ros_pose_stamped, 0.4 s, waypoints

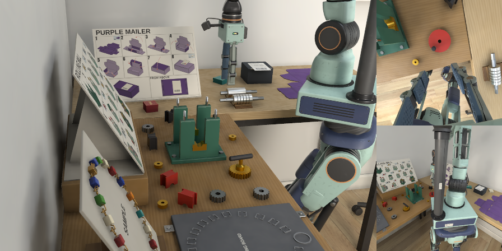R 348 99 190, -1 1 -100, 60 -80 -1, 58. Base. Camera -116 1446 633, 37 -83 -41, -91 -42 3
pose: {position: {x: 0.3477, y: 0.0995, z: 0.1897}, orientation: {x: -0.949, y: -0.316, z: 0.001, w: 0.007}}
gripper: {position: 0.0576}
base: {forward: 0.0000, left: 0.0000, turn_left: 0.000}

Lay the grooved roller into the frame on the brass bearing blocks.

pose: {position: {x: 0.3563, y: -0.0394, z: 0.1486}, orientation: {x: -0.947, y: -0.320, z: 0.006, w: 0.007}}
base: {forward: -0.0003, left: 0.0001, turn_left: 0.000}
